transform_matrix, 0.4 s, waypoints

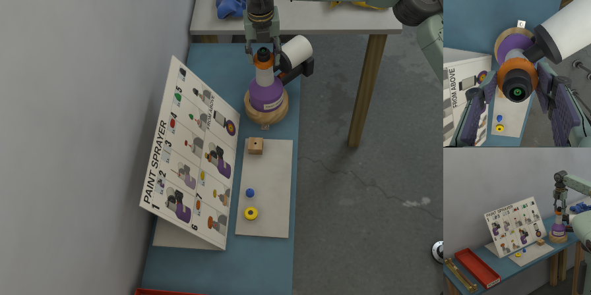R 813 -16 231, 0 -1 -100, -83 -56 0, 53. Base. Camera 380 692 1143, 36 -39 -85, -85 -52 -12
matrix: 0.561 -0.828 0.004 0.813 -0.828 -0.561 -0.006 -0.016 0.007 0.000 -1.000 0.231; gripper: 0.053
base: 0.000 0.000 0.000

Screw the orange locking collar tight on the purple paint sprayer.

matrix: 0.299 -0.954 -0.003 0.813 -0.954 -0.299 -0.002 -0.018 0.001 0.003 -1.000 0.222; gripper: 0.044
